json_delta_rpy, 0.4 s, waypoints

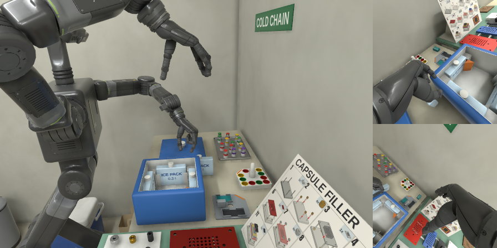R 378 -302 529, 0 0 -100, 100 0 0, 96, tips 15 -12 123, 21 106 124, 4 106 125, -13 107 122, -28 104 102. L 422 -55 166, -24 -31 -92, -79 62 0, 22, tips 15 -21 125, 15 -72 126, 7 -44 74, -10 -40 66, -21 -39 59. Base. Camera 235 -920 628, 20 91 -36, 97 -24 -6

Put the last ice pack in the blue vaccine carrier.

{"right": {"position": {"x": 0.0, "y": 0.4, "z": 0.0}, "thumb": {"thumb_x": -0.1, "thumb_y": 0.0, "thumb_z": 0.0}}, "left": {"position": {"x": 63.6, "y": 33.3, "z": -27.7}, "rotation": {"roll": -5.0, "pitch": 4.1, "yaw": 21.9}, "grip": 0.23, "thumb": {"thumb_x": 0.1, "thumb_y": -0.1, "thumb_z": 0.0}, "index": {"index_x": 0.0, "index_y": 0.1, "index_z": 0.0}, "middle": {"middle_x": 0.0, "middle_y": -0.1, "middle_z": 0.2}, "ring": {"ring_x": 0.0, "ring_y": 0.1, "ring_z": -0.7}, "little": {"little_x": 0.6, "little_y": -0.2, "little_z": -0.6}}, "base": {"forward": 0.0, "left": -0.1, "turn_left": 0.0}}
